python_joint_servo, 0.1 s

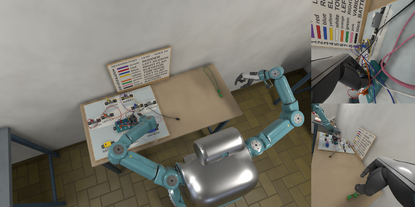R joints 101 81 -63 89 124 -80 -23, 474 -389 242, -4 31 -95, 75 64 18, 15, tips 15 26 124, 15 68 126, 7 44 74. L joints 123 51 -124 121 44 -86 66, 533 341 70, 2 59 -81, -100 -2 -4, 4, tips 15 -32 125, 16 -59 126, 6 -44 65. Torso joints 233. Base. Camera 23 322 1356, 41 -12 -90, -33 -95 -2
right.servo_j([1.755, 1.413, -1.105, 1.561, 2.172, -1.401, -0.399])
right.gripper.move(0.015)
right.move_thumb(0.015, 0.026, 0.124)
right.move_index(0.015, 0.068, 0.126)
right.move_middle(0.007, 0.044, 0.074)
left.servo_j([2.144, 0.893, -2.166, 2.106, 0.761, -1.504, 1.144])
left.gripper.move(0.004)
left.move_thumb(0.015, -0.032, 0.125)
left.move_index(0.016, -0.059, 0.126)
left.move_middle(0.006, -0.044, 0.065)
torso.move(0.233)
base.move(0.000, 0.000, 0.000)

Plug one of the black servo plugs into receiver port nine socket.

right.move_thumb(0.015, 0.025, 0.125)
left.servo_j([2.122, 0.875, -2.173, 2.112, 0.719, -1.535, 1.198])
left.gripper.move(0.000)
left.move_thumb(0.016, -0.041, 0.122)
left.move_index(0.017, -0.050, 0.123)
